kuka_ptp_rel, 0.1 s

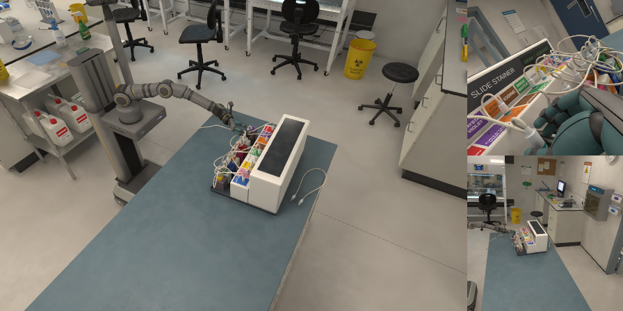R joints -27 71 -15 46 86 -40 24, 783 141 973, 95 25 -19, 26 -97 2, 23, tips 12 22 104, 20 57 105, 5 58 105. Torso joints 525. Base. Camera 1277 -895 1977, -34 60 -72, 88 48 -1

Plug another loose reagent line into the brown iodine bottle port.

PTP_REL {A1 0.99, A2 -0.25, A3 2.12, A4 -1.42, A5 2.59, A6 -0.43, A7 -5.50}
GRIP(23.3)
